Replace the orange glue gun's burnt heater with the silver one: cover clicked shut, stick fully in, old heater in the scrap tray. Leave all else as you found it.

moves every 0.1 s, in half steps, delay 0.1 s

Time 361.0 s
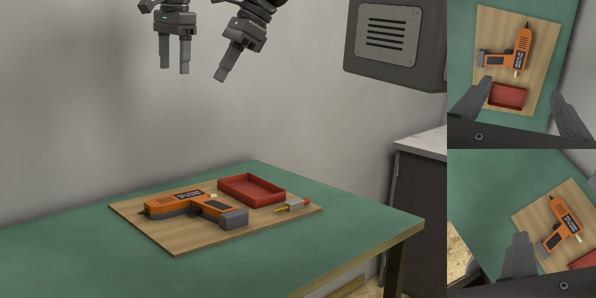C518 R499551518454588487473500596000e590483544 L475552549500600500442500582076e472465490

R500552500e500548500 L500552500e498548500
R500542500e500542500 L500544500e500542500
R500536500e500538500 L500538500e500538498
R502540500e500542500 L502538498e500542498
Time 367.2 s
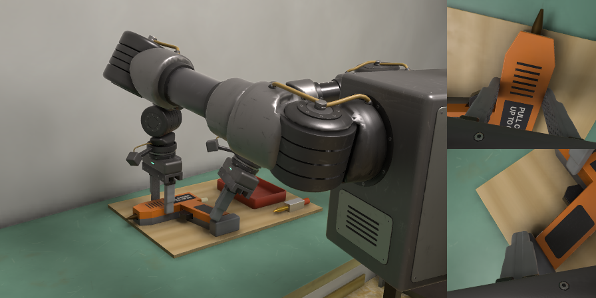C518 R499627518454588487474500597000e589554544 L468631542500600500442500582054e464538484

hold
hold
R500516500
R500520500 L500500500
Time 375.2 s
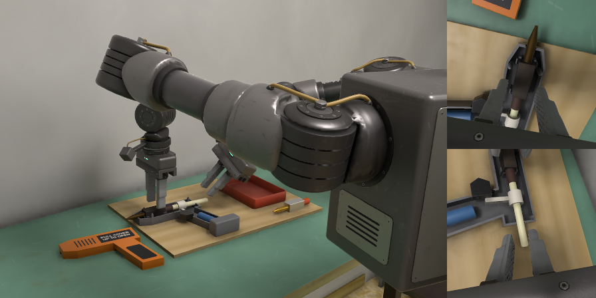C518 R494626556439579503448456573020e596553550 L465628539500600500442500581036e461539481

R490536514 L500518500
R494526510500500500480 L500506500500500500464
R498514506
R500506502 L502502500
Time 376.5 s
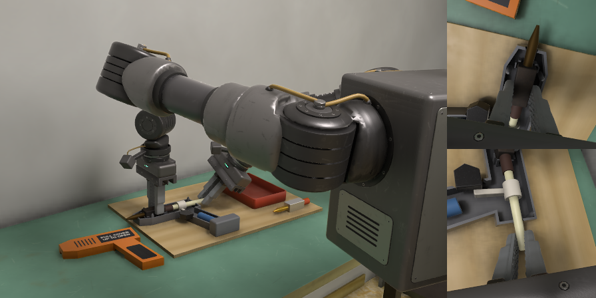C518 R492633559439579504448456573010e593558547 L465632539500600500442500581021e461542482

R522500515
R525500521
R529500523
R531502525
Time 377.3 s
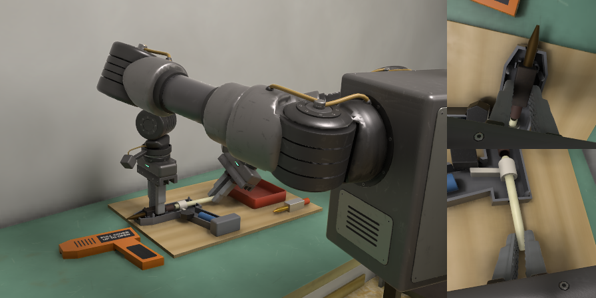C518 R499633564438579504448456573010e600558552 L465632539500600500442500581021e461542482

R500500500
hold
hold
R500500500500500500510
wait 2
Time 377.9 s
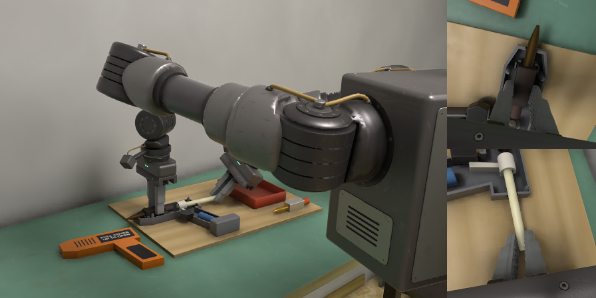C518 R500633564439579504448456573010e601557552 L465632539500600500442500581021e461542482

hold
R498494496
R496484488
R487470474496502502531
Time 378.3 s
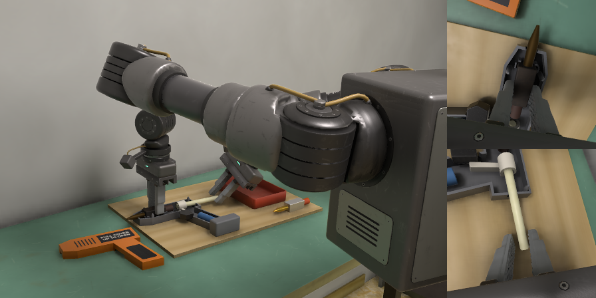C518 R499632564439579504448456573020e601557552 L465632539500600500442500581021e461542482

R473460459488510506500
R451464450474522511500
R430480450457538517500
R417496453445546520500
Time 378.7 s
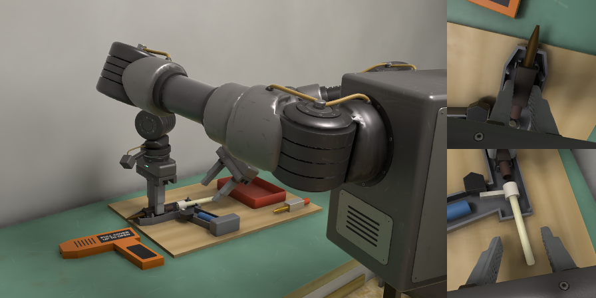C518 R495626557436577502455461580051e599556551 L465632539500600500442500581021e461542482

R415504455439548520500
R425510462445540518500
R443518472462526513500
R462526487482514507500
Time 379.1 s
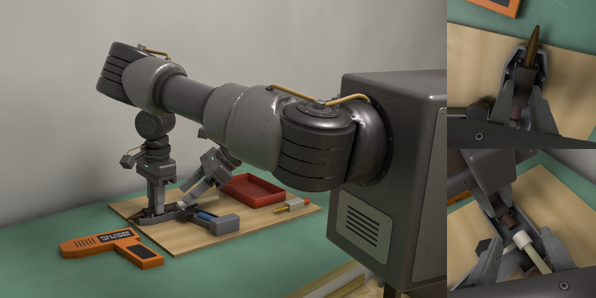C518 R479626548426568495485491599051e591567544 L465632539500600500442500581021e461542482

R480530495
R492530498
R500526500500500500500
R504530502 L502498500
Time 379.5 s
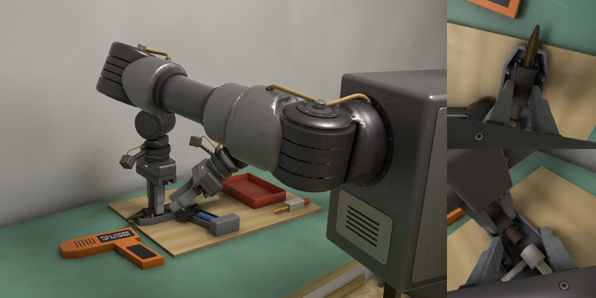C518 R473630546423564494492500600051e587572539 L465632539500600500442500581021e461542482

L500492500
L500484502
L500474502
L500464502
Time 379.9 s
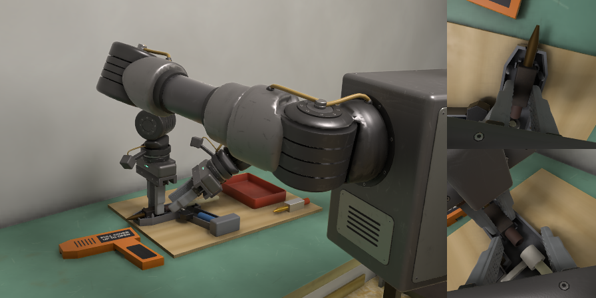C518 R473630546422563494491498600051e587573539 L465632539500600500441500581021e461542482

L502452502
L502450504
hold
hold
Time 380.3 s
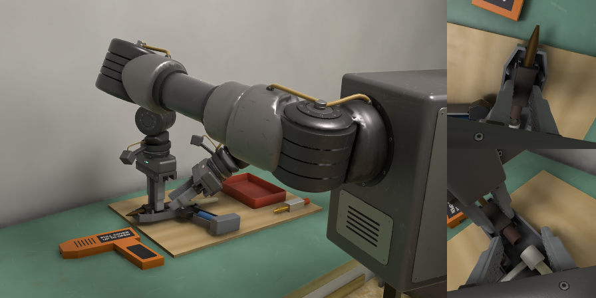C518 R473629546422562492491502600051e588573540 L465629538500600499441500581021e460540481

R504542502 L500450506
Le502478498
Le502480498
Le506482502
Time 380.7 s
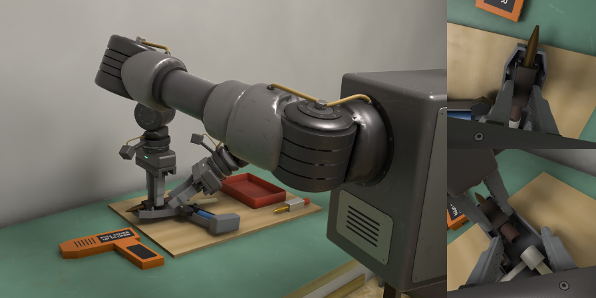C518 R473628546421561491491503600051e587572540 L465625538500600500441500581021e460538481

Le508482504
Le508482504
Le508486506
Le506488504
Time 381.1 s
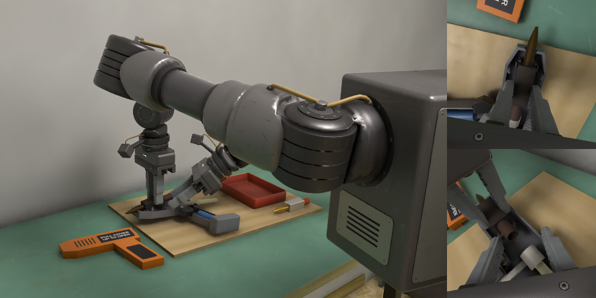C518 R473629546421561491491503600051e587573540 L465625538501600500442501581021e460538480

Le506488504
L504480508e508486506
L504486506e506488504
L502490504500498502500e506494506
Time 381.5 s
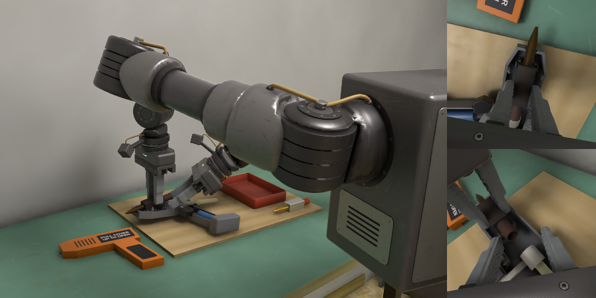C518 R473629546422561491491503600051e587573540 L465625538501600500442501581021e460538480

L502494504e504496504
L502496504500498500500e504496504
L502496504500498500500e504496504
L502494504e504496504
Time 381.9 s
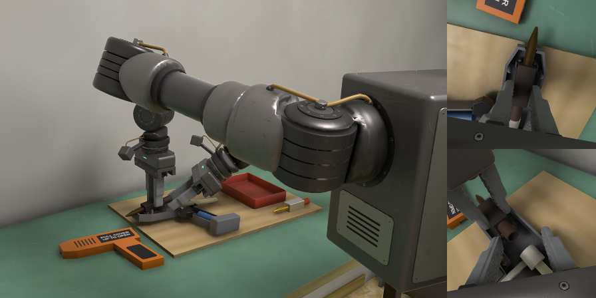C518 R473629546422562493491501600051e587573539 L465627538500600500441500581021e459539480

Le506494506
L502488506e506492506
Le508490506
Le508490506
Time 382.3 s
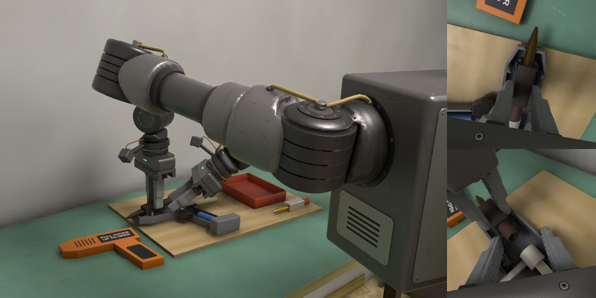C518 R473630546422562493491500600051e587573539 L465628537501600500440500580021e459540480

Le508490506
Le508490506
R506532504 Le504490502
R504526502 L502486504500498502500e506492506
R504522502 L502486502e502490500
R502518500 L502486500e500490498
L500484500e502488500
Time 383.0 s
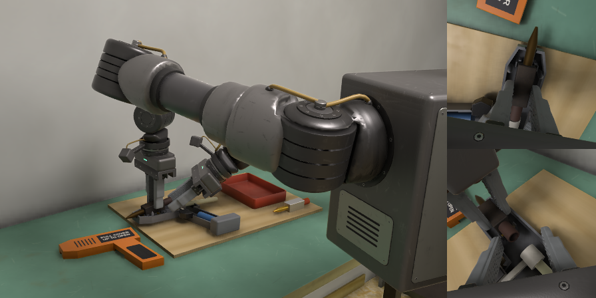C518 R473630546422563493491500600051e587573539 L465627537500600500440500580021e459540480

L500478500e504486502
R502518502 L502474502e506484504
L502472502e506482504
L500468502e506478502
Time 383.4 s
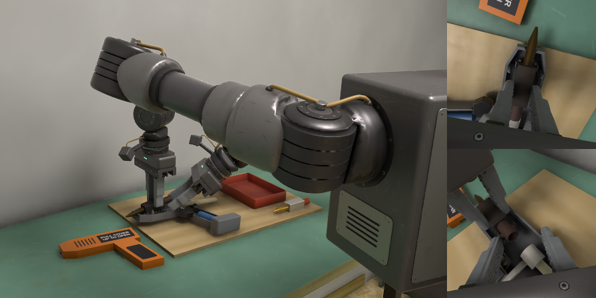C518 R473629546423563492491501600051e587572539 L465626537500600501440500580021e459539479

L500466502e506480502
Le506482502
Le508486506
L502488504e510486508
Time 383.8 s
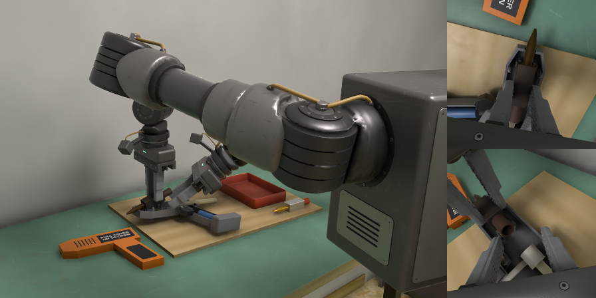C518 R473628546423563492491502600051e587572539 L465622537501600501440500580021e458537478

Le508490506
Le506492504
Le506496506
Le508492508
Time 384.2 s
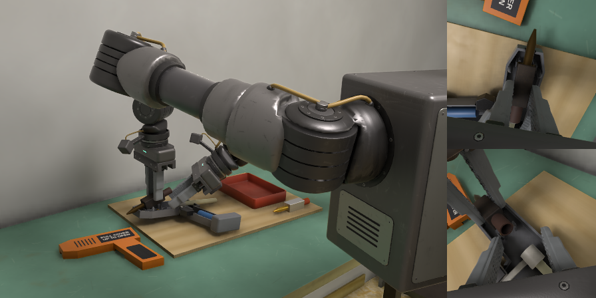C518 R473628546423563492491502600051e587572539 L465622537500600501440499580021e459536478

R500530500 Le508494508
Le508490506
Le506492504
R500532500 L502494504498498500500e508494508
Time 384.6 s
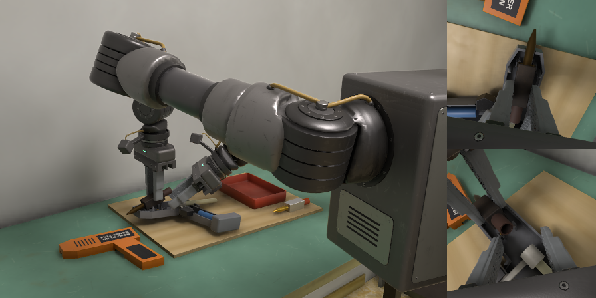C518 R473628546423563492491502600051e587572539 L464622537500600501440500580021e459536478

R500536500 L504498504e508500510
R500538500 L506500506498498502500e508498508
R502538500 L508498508e512498514
L512494512e514494514
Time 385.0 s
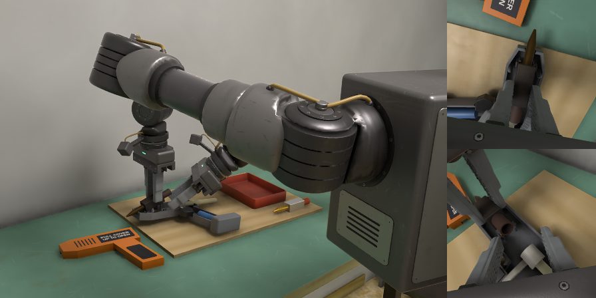C518 R473629546423563492491502600051e587572539 L464624537500600501439500579021e459537478

L516492514e514494514
R500534500 L517488517e514494514
L517484517e514492514
L518480515e512488510
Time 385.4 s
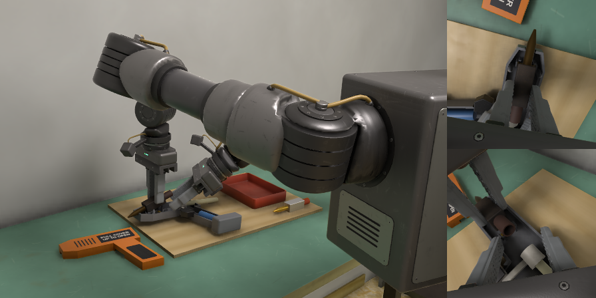C518 R474629546423563492491501600050e587572540 L465624538499600500439499579021e460538480

L520478515e512486510
L514482512e510488508
L500504504e504498504
L496522502e500502500
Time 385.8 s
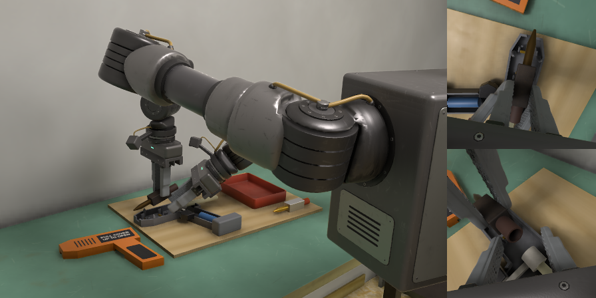C518 R473630546423563494492499600051e586573538 L468621540499600500439500579021e462536482

hold
hold
hold
hold
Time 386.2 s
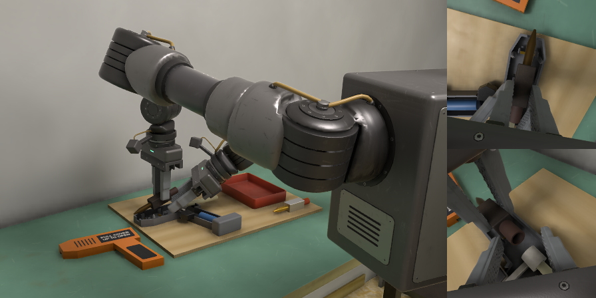C518 R473630546423563495492498600051e586573539 L468623540500600500439500579021e462536482

hold
L494504506
L494506506
hold
hold
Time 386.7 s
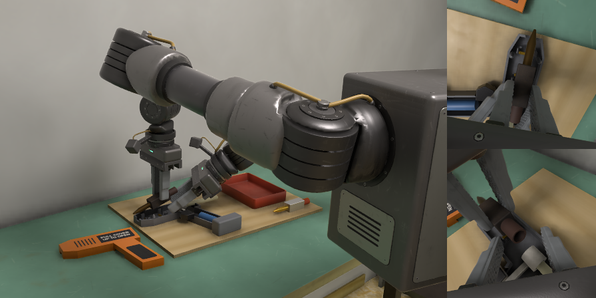C518 R473630546423563495492498600051e586573539 L468623540500600500439500579021e462536482

hold
R502510500
R506494500
R524476503
R550458508498498498500
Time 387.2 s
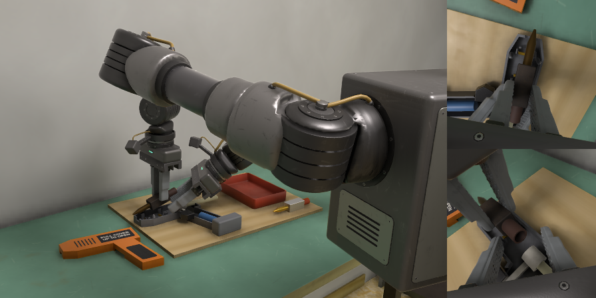C518 R473630546424564494492499600051e588571541 L467624540500600500439500579021e462536482

R583460521500494500500 L510492504502506500500
R605476533500490500500 L524490513504516502500
R621488544500488498500 L547494529506536504500
R627492546500486498500 L571498544506556508500
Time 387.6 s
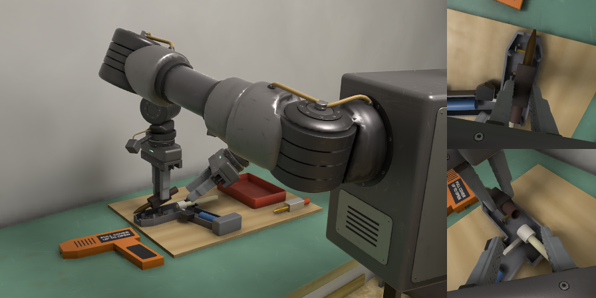C518 R487624549424565492489499599051e601569551 L469623541500600501442499582021e462536483

R631492546500486498500 L592498557508572512500
R635492546498486500460 L604496563510580514500
R635492548498486500460 L608496565508582514500e578482556
R633492548500484500460 L608498565506584516500e588482557
